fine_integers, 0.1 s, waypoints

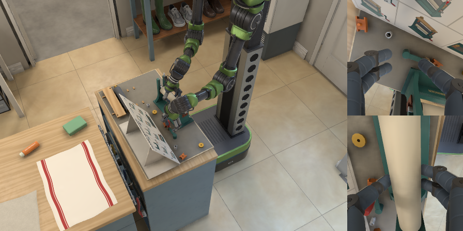R 441 109 989, -1 0 -100, -99 -14 1, 37, tips 0 -26 144, 12 28 146, -12 28 146. L 550 308 1026, 7 4 -100, 35 -94 -1, 38, tips 0 28 146, 12 -27 147, -12 -27 147. Base. Camera 1028 1337 2571, -27 -55 -79, -89 46 -2
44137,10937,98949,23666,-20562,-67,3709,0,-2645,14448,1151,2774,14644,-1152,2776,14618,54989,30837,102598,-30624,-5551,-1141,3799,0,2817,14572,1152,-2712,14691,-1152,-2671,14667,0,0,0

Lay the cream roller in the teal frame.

44147,10960,97927,23599,-20722,-76,2276,0,307,13176,1151,91,13743,-1151,189,13721,54993,30843,102684,-30615,-5548,-1144,3815,0,2845,14577,1151,-2690,14700,-1151,-2714,14698,0,7,2
